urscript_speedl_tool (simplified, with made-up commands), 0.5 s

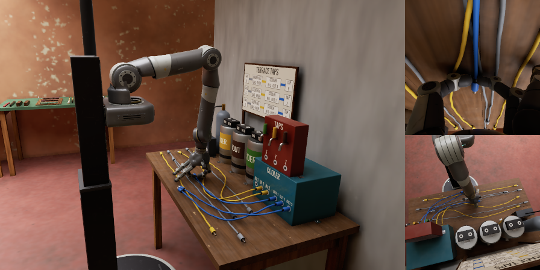R -18 688 1511, -9 97 22, -97 -4 -24, 8, tips 0 -13 158, 30 124 157, 0 19 159, -30 125 157. Base. Camera 696, 0 28 96, 100 -2 0

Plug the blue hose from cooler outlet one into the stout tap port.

speedl(in_tool([0.000, 0.000, 0.000, 0.00, 0.00, 0.00]), a=5)
rq_move(250)
set_thumb([0.000, 0.009, -0.004])
set_index([0.000, -0.003, 0.003])
set_middle([0.000, -0.008, -0.006])
set_ring([0.000, -0.003, 0.003])
set_base([0.000, 0.000, 0.000])
